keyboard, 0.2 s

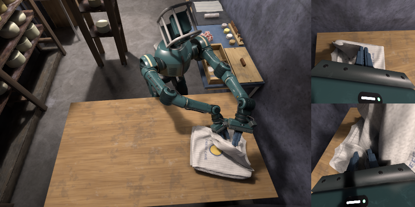R 418 982 333, 41 62 -67, -85 0 -52, 27. L 387 811 251, -19 66 -73, -97 0 25, 2. Base. Camera 1060, -2 85 52, 100 3 0

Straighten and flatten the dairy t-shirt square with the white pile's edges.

R> r6 w15 e3 z15 L> x2
